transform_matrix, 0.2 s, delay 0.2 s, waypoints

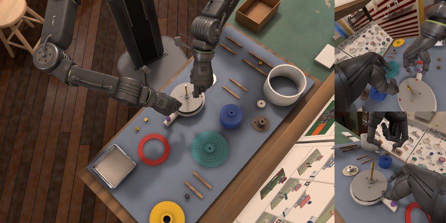R 585 -91 972, -22 31 -92, 82 57 0, 16, tips 13 19 105, 12 59 106, 5 36 62, -8 35 54, -18 34 48. L 603 -23 1039, -5 -26 -96, -94 35 -5, 18, tips 14 -18 91, 14 -59 91, 5 -36 62, -8 -34 55, -18 -33 50. Base. Camera 983 -206 1904, -37 8 -92, 45 89 -11
right matrix: -0.525 0.822 -0.221 0.585 0.760 0.570 0.313 -0.091 0.383 -0.004 -0.924 0.972; gripper: 0.016; thumb: 0.013 0.019 0.105; index: 0.012 0.059 0.106; middle: 0.005 0.036 0.062; ring: -0.008 0.035 0.054; little: -0.018 0.034 0.048
left matrix: -0.350 -0.935 -0.050 0.603 -0.899 0.351 -0.261 -0.023 0.261 -0.047 -0.964 1.039; gripper: 0.018; thumb: 0.014 -0.018 0.091; index: 0.014 -0.059 0.091; middle: 0.005 -0.036 0.062; ring: -0.008 -0.034 0.055; little: -0.018 -0.033 0.050
base: 0.000 0.000 0.000

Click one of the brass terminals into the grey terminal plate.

right matrix: -0.517 0.827 -0.220 0.610 0.763 0.562 0.319 -0.195 0.388 -0.002 -0.922 1.017; thumb: 0.012 0.020 0.105; middle: 0.005 0.037 0.062; ring: -0.008 0.034 0.055
left matrix: -0.495 -0.869 -0.003 0.586 -0.852 0.486 -0.194 -0.134 0.170 -0.094 -0.981 1.037; gripper: 0.017; thumb: 0.014 -0.018 0.090; index: 0.014 -0.058 0.092; middle: 0.005 -0.036 0.063; little: -0.018 -0.033 0.051
